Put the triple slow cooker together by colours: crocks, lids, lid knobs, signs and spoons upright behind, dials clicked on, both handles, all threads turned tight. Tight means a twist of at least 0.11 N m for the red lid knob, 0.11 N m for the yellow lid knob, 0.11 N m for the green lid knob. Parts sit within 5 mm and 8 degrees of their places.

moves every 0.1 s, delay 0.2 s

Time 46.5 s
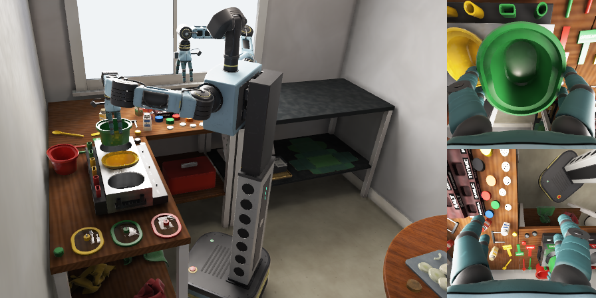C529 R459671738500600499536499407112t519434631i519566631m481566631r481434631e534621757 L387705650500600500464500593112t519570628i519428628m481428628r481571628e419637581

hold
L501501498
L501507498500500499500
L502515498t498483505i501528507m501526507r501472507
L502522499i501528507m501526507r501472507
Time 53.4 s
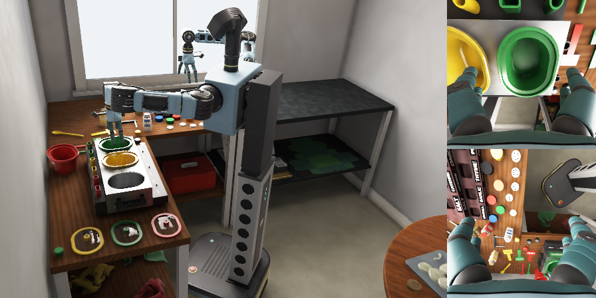C529 R464681755500600499547499412112t519423625i519577624m481577624r481423624e540631760 L389712645500600500464500593112t519576626i519425626m481425625r481576626e419640575

R521535558501484500500t500498499 L519460443e518484444
R521534557501484500500e508518501 L519462444
R519530550501487500500i500503498m500503498r500497498 L517467451
R513520534 L512478467
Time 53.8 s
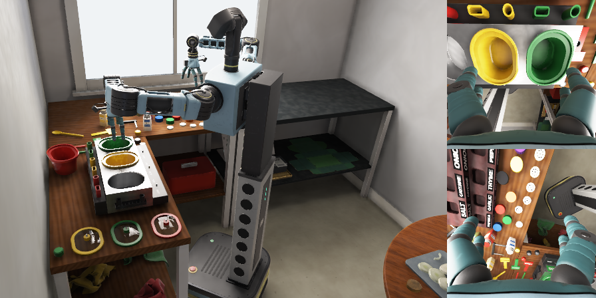C529 R469692774501600498562498421112t519425626i519575626m481575626r481425626e545638761 L396699628500600501464499593112t519576626i519425626m481425626r481575626e425635557

R507510517502496500500
hold
hold
L500500498499500500500
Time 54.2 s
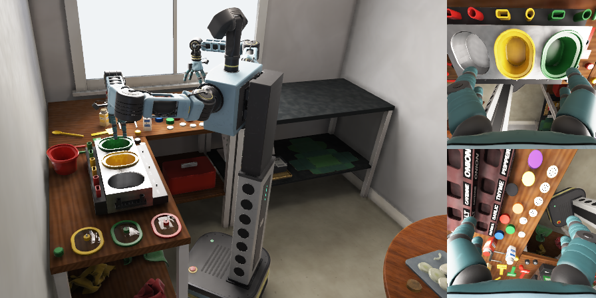C529 R472697783501600499567499426112t519424625i519576625m481576625r481424625e545640761 L399693620500600501464500593112t519576626i519425626m481425626r481575626e429634549

hold
hold
hold
R503503505500499500500
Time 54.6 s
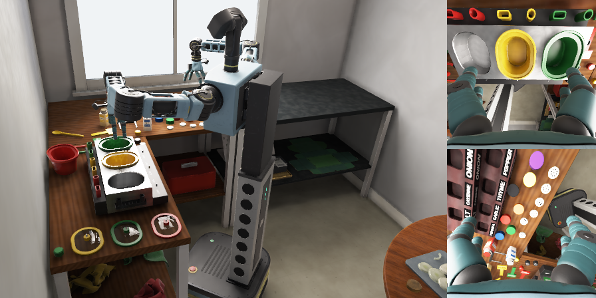C529 R472697783501600500567499426112t519424625i519576625m481576625r481424625e545640761 L399693620500600500464500593112t519576626i519425626m481425626r481575626e429634549

R505507511500498500500
R508512520500496500500
R510515525500495501500
R509514523501495501500
R508511518
